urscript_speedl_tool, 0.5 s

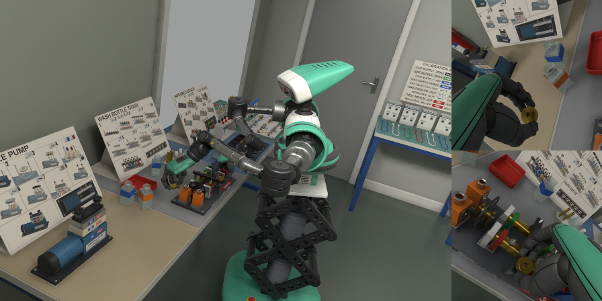R 115 788 1422, 0 100 0, -94 0 34, 23, tips 14 29 124, 24 67 125, 6 67 125, -10 42 56, -22 42 51. L -77 746 1233, 0 100 0, 93 0 37, 18, tips 14 -29 124, 23 -63 125, 6 -63 125, -11 -43 56, -22 -42 51. Base. Camera 882, 7 42 91, 99 -17 0

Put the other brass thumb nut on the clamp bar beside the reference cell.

speedl(in_tool([-0.004, 0.002, 0.001, 0.00, -0.01, -2.03]), a=5) # right
rq_move(197) # right
set_thumb([0.000, 0.000, 0.000]) # right
set_index([0.000, 0.000, 0.000]) # right
set_middle([0.000, 0.000, 0.000]) # right
set_ring([0.000, 0.000, 0.000]) # right
set_little([0.000, 0.000, 0.000]) # right
speedl(in_tool([0.000, 0.000, 0.000, 0.00, 0.00, 0.00]), a=5) # left
rq_move(247) # left
set_thumb([0.000, 0.000, 0.000]) # left
set_index([0.000, 0.000, 0.000]) # left
set_middle([0.000, 0.000, 0.000]) # left
set_ring([0.000, 0.000, 0.000]) # left
set_little([0.000, 0.000, 0.000]) # left
set_base([0.000, 0.000, 0.000])
